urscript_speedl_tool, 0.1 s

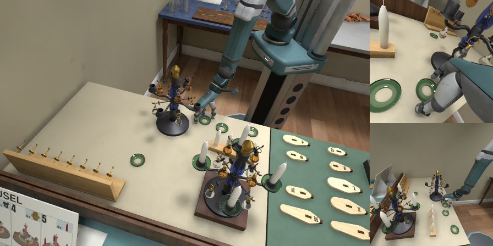R 151 770 742, 10 97 -24, -91 0 -41, 49, tips 15 3 124, 15 90 126, 6 44 75. Base. Camera 785, 6 73 68, 100 -8 0

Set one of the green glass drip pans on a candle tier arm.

speedl(in_tool([0.000, 0.000, 0.000, 0.00, 0.00, 0.00]), a=5)
rq_move(144)
set_thumb([0.001, 0.028, 0.000])
set_index([0.000, -0.020, 0.000])
set_middle([0.000, 0.000, 0.000])
set_base([0.000, 0.000, 0.00])
